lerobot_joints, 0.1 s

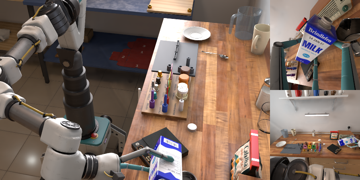R joints 114 100 -104 76 140 -57 108, 543 -692 1029, 81 39 -43, -33 -30 -89, 78, tips 0 -53 199, 34 22 199, -35 24 199. Torso joints 319. Base. Camera 582 -1231 1770, -16 76 -63, 98 21 0
{"j1.pos": 114.3, "j2.pos": 100.0, "j3.pos": -104.2, "j4.pos": 75.7, "j5.pos": 139.6, "j6.pos": -57.2, "j7.pos": 107.9, "grip.pos": 45, "thumb_x.pos": 0.0, "thumb_y.pos": -53.2, "thumb_z.pos": 199.1, "index_x.pos": 34.2, "index_y.pos": 22.1, "index_z.pos": 198.9, "middle_x.pos": -35.1, "middle_y.pos": 23.9, "middle_z.pos": 198.9, "t1.pos": 319.2, "forward.pos": 0.0, "left.pos": 0.0, "turn_left.pos": 0.0}

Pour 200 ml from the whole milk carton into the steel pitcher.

{"j1.pos": 114.3, "j2.pos": 100.1, "j3.pos": -104.2, "j4.pos": 75.6, "j5.pos": 139.9, "j6.pos": -57.4, "j7.pos": 108.0, "grip.pos": 36, "thumb_x.pos": 0.0, "thumb_y.pos": -29.4, "thumb_z.pos": 196.7, "index_x.pos": 30.6, "index_y.pos": 4.5, "index_z.pos": 196.9, "middle_x.pos": -31.2, "middle_y.pos": 4.9, "middle_z.pos": 196.9, "t1.pos": 319.3, "forward.pos": 0.0, "left.pos": -0.1, "turn_left.pos": 0.0}
